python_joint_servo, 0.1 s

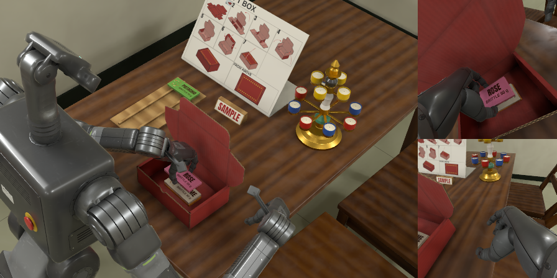R joints 11 33 -2 103 61 -68 18, 463 -235 72, -7 59 -81, 100 5 -4, 38, tips 16 10 124, 15 84 125, 7 44 74, -10 41 66, -22 39 60. L joints 34 12 -60 116 1 -103 62, 396 1 77, 0 0 -100, -100 -2 0, 30, tips 15 -15 124, 15 -75 125, 6 -45 63, -10 -42 56, -22 -42 51. Torso joints 287. Base. Camera -399 -896 1468, 49 49 -72, 74 -67 5
right.servo_j([0.186, 0.579, -0.034, 1.804, 1.067, -1.179, 0.322])
right.gripper.move(0.038)
right.move_thumb(0.016, 0.010, 0.124)
right.move_index(0.015, 0.084, 0.125)
right.move_middle(0.007, 0.044, 0.074)
right.move_ring(-0.010, 0.041, 0.066)
right.move_little(-0.022, 0.039, 0.060)
left.servo_j([0.600, 0.213, -1.040, 2.024, 0.026, -1.806, 1.077])
left.gripper.move(0.030)
left.move_thumb(0.015, -0.015, 0.124)
left.move_index(0.015, -0.075, 0.125)
left.move_middle(0.006, -0.045, 0.063)
left.move_ring(-0.010, -0.042, 0.056)
left.move_little(-0.022, -0.042, 0.051)
torso.move(0.287)
base.move(0.000, 0.000, 0.000)

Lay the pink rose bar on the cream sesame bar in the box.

right.gripper.move(0.039)
right.move_middle(0.007, 0.044, 0.075)
left.servo_j([0.578, 0.223, -1.052, 1.997, 0.008, -1.759, 1.085])
left.gripper.move(0.014)
left.move_thumb(0.016, -0.028, 0.122)
left.move_index(0.016, -0.065, 0.123)
